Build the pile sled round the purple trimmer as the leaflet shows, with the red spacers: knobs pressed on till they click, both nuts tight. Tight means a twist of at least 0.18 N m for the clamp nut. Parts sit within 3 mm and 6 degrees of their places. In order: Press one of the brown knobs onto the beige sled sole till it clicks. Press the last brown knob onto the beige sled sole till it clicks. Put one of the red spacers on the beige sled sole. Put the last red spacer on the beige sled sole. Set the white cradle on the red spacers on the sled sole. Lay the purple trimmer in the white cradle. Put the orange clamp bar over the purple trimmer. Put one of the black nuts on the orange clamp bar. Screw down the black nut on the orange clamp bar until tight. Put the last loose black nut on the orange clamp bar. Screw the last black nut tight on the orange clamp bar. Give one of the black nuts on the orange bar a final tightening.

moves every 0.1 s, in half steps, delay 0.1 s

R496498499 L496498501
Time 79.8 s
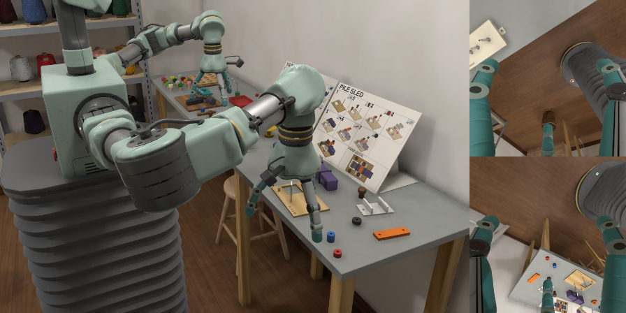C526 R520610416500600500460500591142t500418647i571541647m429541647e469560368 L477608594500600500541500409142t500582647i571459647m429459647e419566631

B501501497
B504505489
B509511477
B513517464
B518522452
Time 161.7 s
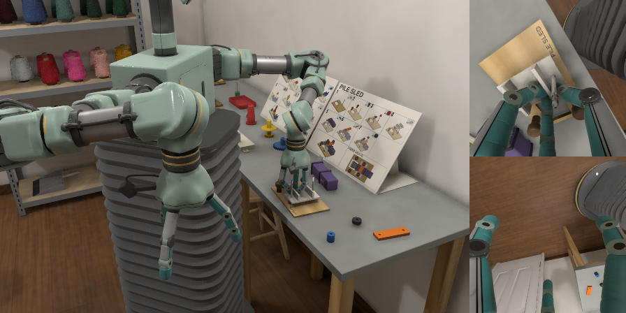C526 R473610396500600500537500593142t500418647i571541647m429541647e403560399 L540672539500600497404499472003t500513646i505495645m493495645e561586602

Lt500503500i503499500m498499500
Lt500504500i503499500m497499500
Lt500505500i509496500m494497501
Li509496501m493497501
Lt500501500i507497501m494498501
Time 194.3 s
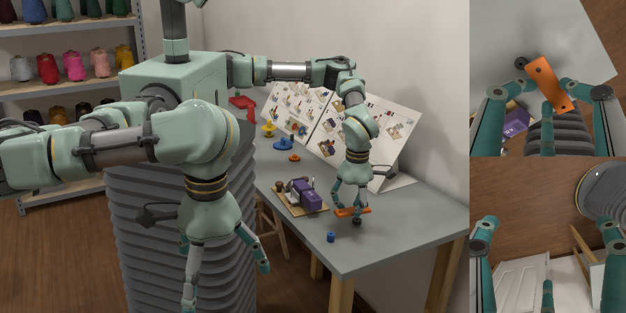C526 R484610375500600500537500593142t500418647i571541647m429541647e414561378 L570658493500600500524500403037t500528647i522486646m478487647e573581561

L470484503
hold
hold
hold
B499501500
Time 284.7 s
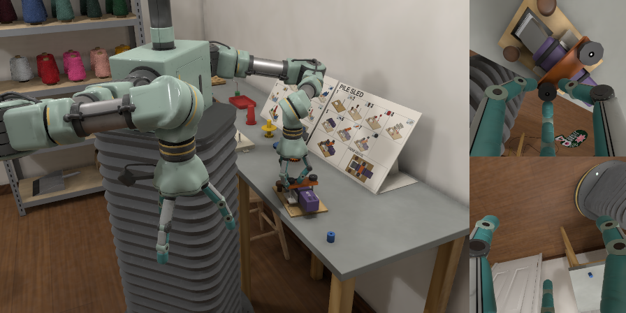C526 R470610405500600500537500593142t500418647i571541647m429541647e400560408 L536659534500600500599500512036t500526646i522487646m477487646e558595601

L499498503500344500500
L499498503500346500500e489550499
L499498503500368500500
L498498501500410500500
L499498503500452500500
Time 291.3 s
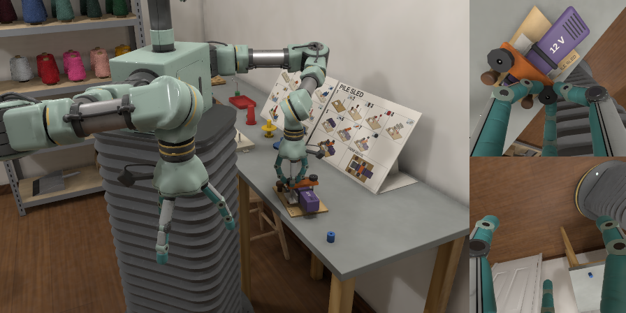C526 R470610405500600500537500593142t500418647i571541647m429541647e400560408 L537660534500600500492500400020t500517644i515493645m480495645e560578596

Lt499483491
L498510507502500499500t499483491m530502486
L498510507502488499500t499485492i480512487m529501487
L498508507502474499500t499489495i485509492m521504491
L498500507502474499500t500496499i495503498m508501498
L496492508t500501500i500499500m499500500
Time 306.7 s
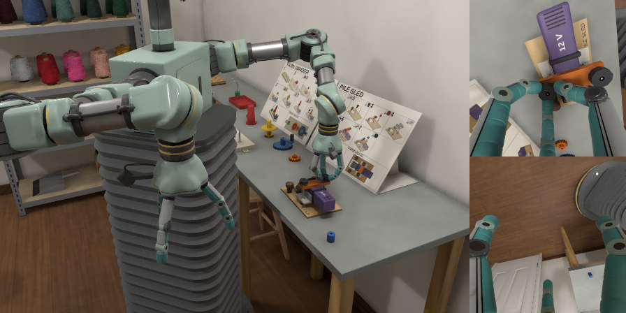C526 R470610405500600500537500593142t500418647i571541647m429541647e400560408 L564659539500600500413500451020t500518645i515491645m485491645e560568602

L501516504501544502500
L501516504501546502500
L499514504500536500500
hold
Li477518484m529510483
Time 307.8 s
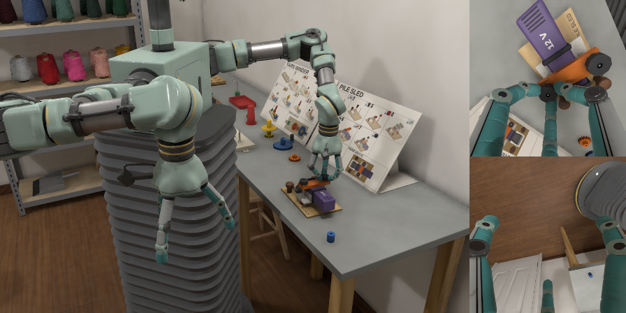C526 R470610405500600500537500593142t500418647i571541647m429541647e400560408 L564660539500600500402500478020t500518645i512488644m482496644e560568601

L499512504500530500500
L497512505500524500500
Li480521485m531505483
hold
Li481523484m531504483
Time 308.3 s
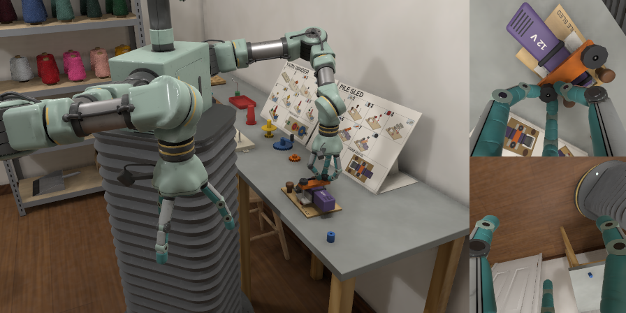C526 R470610405500600500537500593142t500418647i571541647m429541647e400560408 L564660539500600500400500493019t500518645i511487643m482498644e560567601

hold
Li481524484m532503483
L499510503500506500500
L499510503500516500500
L499510503500524500500i482525484m532501483
L499510503500530500500
L499510503501528502500
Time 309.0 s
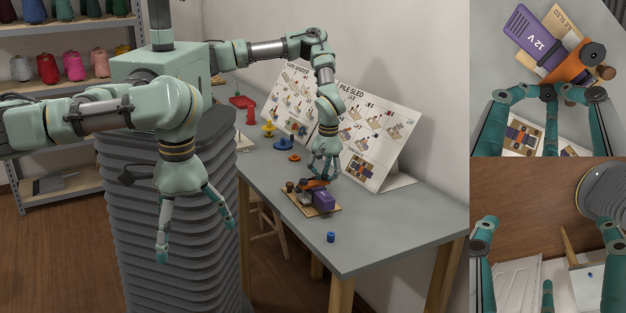C526 R470610405500600500537500593142t500418647i571541647m429541647e400560408 L564660539500600500400500500019t500518645i512487644m483498644e560567601

Li482526483m532500483
hold
L499510503500506500500
Lt499478487i483528483m533499483
hold
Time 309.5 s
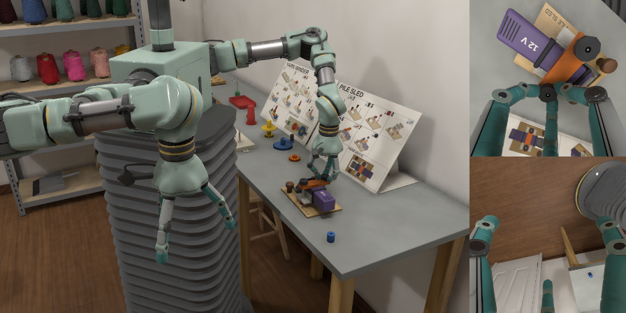C526 R470610405500600500537500593142t500418647i571541647m429541647e400560408 L564660539500600500400500510019t500518645i512487644m483498643e560566600

L499510503500504500500
L499510503500512500500t499478488m533498484
L499510503500520500500t499478488i483529482m533497484
L499510503500528500500
L499510503500530500500
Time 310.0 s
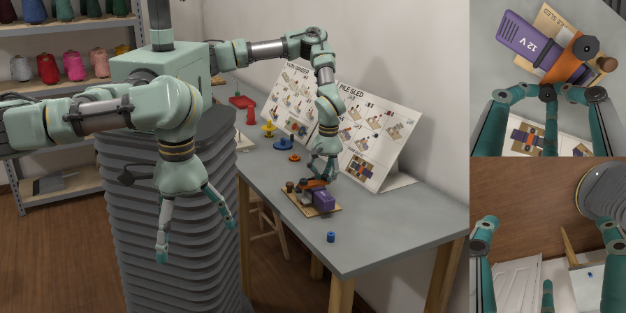C526 R470610405500600500537500593142t500418647i571541647m429541647e400560408 L564660539500600500401500514019t500518645i512487644m483498643e560566600

L499510503500524500500t499478488i483530482m534496484
hold
hold
Lt499478488i483531481m533495484
hold
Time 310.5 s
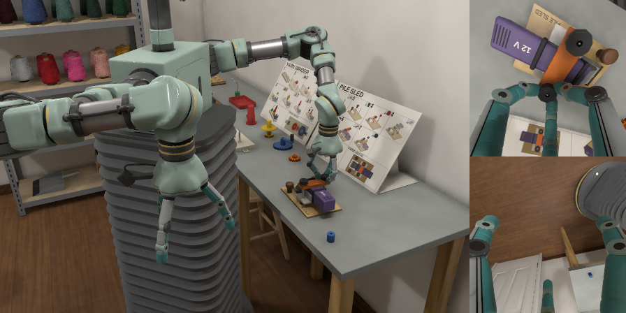C526 R470610405500600500537500593142t500418647i571541647m429541647e400560408 L564660539500600500403500525019t500518645i513487644m483497643e559566600

hold
L498510501501510502500
L498510501500516500500t499478488m533495484
L498510501500522500500
L498510501500524500500
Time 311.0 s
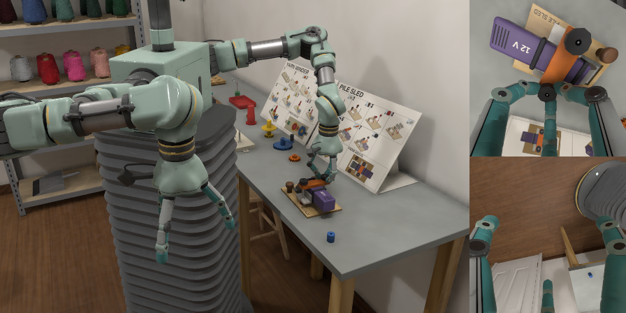C526 R470610405500600500537500593142t500418647i571541647m429541647e400560408 L564660539500600500404500528019t500518645i515489645m484496644e559566600

hold
hold
L498510501500508500500
hold
hold
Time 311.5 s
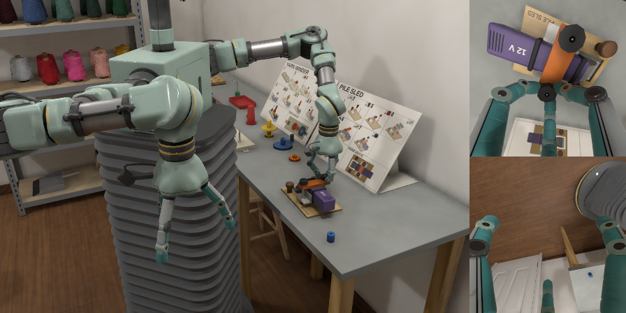C526 R470610405500600500537500593142t500418647i571541647m429541647e400560408 L564660539500600500407500536019t500518645i516489645m484495644e559565600

hold
L498510501500514500500t499479488i479529479
L498510501500522500500t499479488m532495485
hold
hold
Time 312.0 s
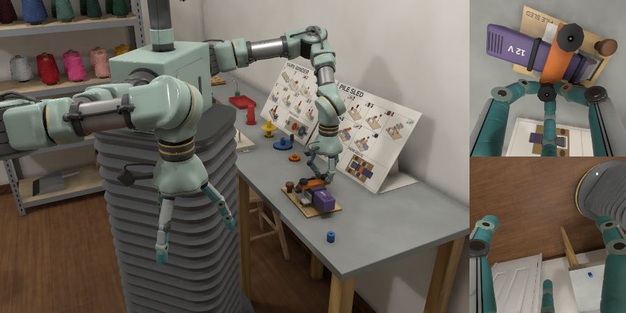C526 R470610405500600500537500593142t500418647i571541647m429541647e400560408 L564660539500600500409500541019t500518645i516489645m484495644e559565600

hold
hold
L498510501501480502500t499480490i479528480m530496486
L498508501501460502500t499485493i482520486m523499490
L498498501500458500500t500495498i494507497m507500498
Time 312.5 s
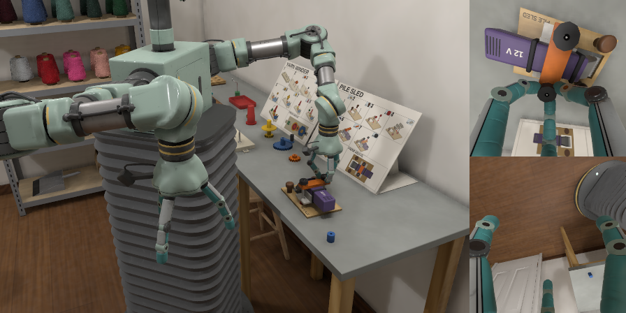C526 R470610405500600500537500593142t500418647i571541647m429541647e400560408 L565660539500600500408500539019t500518645i517490645m485495644e559565600

L497488499t500501500i499499500m499501500
L497488499500490500500t500502500i500498500m497500500
L497488499t500503500i501497500m497499500
Li502498500m498499500
L497494503t500501499m499499500
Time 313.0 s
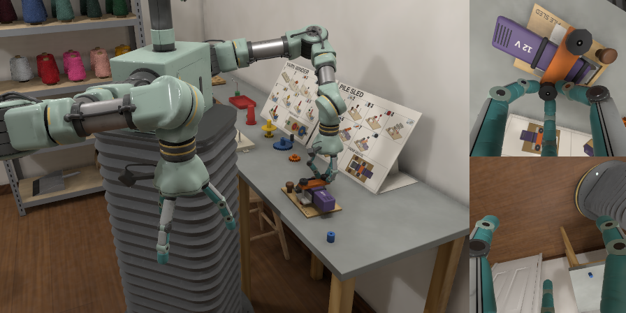C526 R470610405500600500537500593142t500418647i571541647m429541647e400560408 L565659539500600500403500524026t500522646i518488646m481494645e559565600

hold
hold
hold
Lt500502501i501500500m498497501
Lt500503501i502500500m498496501
Li502500501m497495502
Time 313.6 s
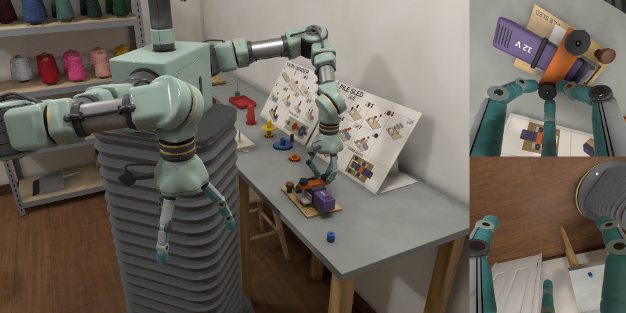C526 R470610405500600500537500593142t500418647i571541647m429541647e400560408 L564659539500600500403500524030t500523645i520487646m480492645e559565600

Lt500502501i502499501
Lt500502501
Li501500500m499499500
hold
L499488503
L496472501m500499500
L491448499
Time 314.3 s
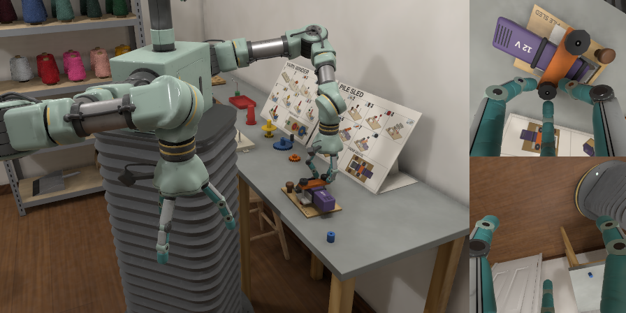C526 R470610405500600500537500593142t500418647i571541647m429541647e400560408 L564658539500600500403500524036t500526647i523487647m477488646e559564600

L484426495
L475414493t500508500i507496500m493496500
L469410489t500512500i510494500m490494500
L465412488
L462414487
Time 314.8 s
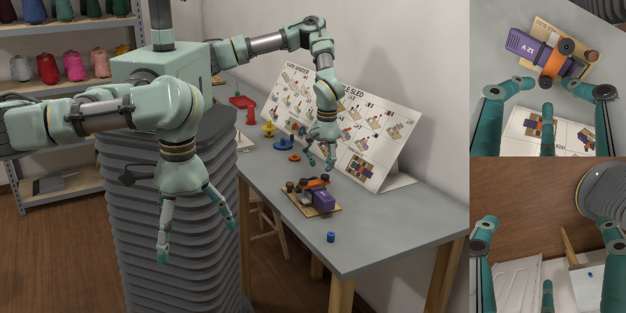C526 R470610405500600500537500593142t500418647i571541647m429541647e400560408 L561644537500600500403500524052t500535647i529483647m471483646e557554601

L462416487
L465420488
L470432491
L477448493
L484468497
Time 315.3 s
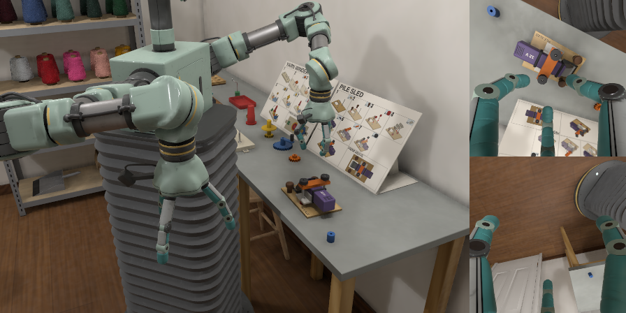C526 R470610405500600500537500593142t500418647i571541647m429541647e400560408 L554629535500600500403500524060t500538647i533481647m468481646e554545601

L492482500
hold
hold
hold
hold
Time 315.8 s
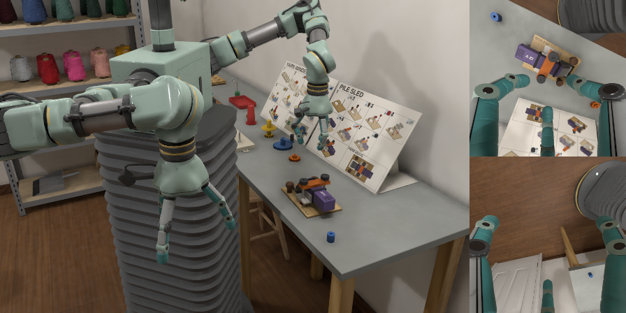C526 R470610405500600500537500593142t500418647i571541647m429541647e400560408 L553626534500600500403500524060t500538647i533481647m468481646e554544601

hold
hold
hold
L499498503
hold
